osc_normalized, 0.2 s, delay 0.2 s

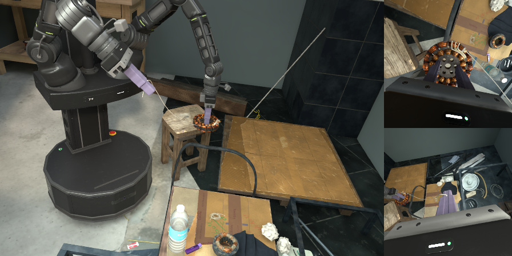R 652 -76 847, 44 56 -70, 79 -61 0, 0. L 423 390 483, -1 0 -100, 77 -63 0, 42. Camera 1297 -472 1212, -63 56 -54, 62 78 9

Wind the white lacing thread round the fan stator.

[-0.052, -0.061, -0.143, -0.012, 0.010, 0.021, 1.00, 0.175, 0.014, -0.006, 0.004, 0.000, 0.229, -0.02]
